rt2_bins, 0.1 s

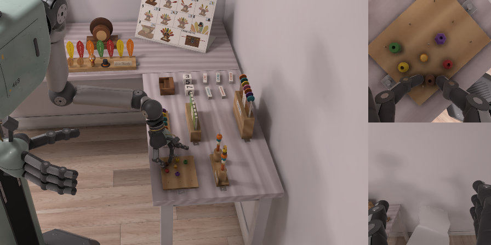R 477 -345 651, 89 43 -18, 44 -90 2, 126, tips 0 -75 145, 23 74 147, 0 74 147, -23 74 147. L 457 294 29, 28 -11 -95, -38 -92 0, 19, tips 0 19 145, 23 -101 131, 0 -17 146, -23 -99 132. Base. Camera 899 -936 1334, -22 73 -64, 95 31 3

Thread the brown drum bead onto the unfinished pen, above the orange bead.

0 128 128 128 128 128 128 0 128 128 128 128 128 128 128 128 128 128 128 128 128 128 128 128 128 128 236 128 126 128 128 128 128 128 129 128 128 128 128 128 128 128
